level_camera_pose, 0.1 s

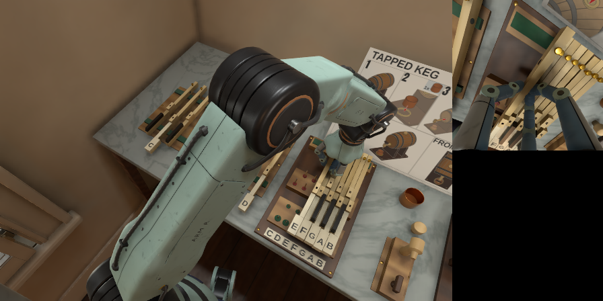R 280 686 394, -3 100 5, 85 5 -53, 6, tips 0 -15 146, 5 8 143, -6 7 143. Base. Camera 743, -2 84 55, 100 2 0
R570671348497600505585505447006t500500500i500500500m500500500 B500500500

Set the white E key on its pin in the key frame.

R570671348497600505585505447009t500518490i485488488m515488488
